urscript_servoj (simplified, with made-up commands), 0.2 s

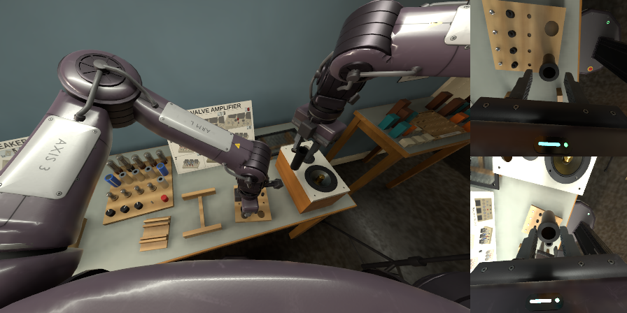R joints 142 41 -128 116 -75 34 34, 428 -202 1158, -1 0 -100, -84 -54 1, 37. L joints 105 -1 -118 107 -58 7 109, 342 -44 945, 0 0 -100, -100 -5 0, 52. Torso joints 805. Base. Head 0 52. Camera 131 -2 1509, 61 0 -79, 0 -100 0
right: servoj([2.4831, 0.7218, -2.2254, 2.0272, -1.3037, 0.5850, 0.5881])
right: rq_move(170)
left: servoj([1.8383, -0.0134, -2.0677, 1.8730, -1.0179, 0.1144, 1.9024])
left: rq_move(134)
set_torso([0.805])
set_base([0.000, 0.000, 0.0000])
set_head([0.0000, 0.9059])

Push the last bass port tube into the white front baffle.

right: rq_move(255)
left: servoj([1.8395, -0.0103, -2.0683, 1.8735, -1.0177, 0.1151, 1.8998])
set_base([0.000, 0.000, 0.0001])
set_head([-0.0029, 0.9046])
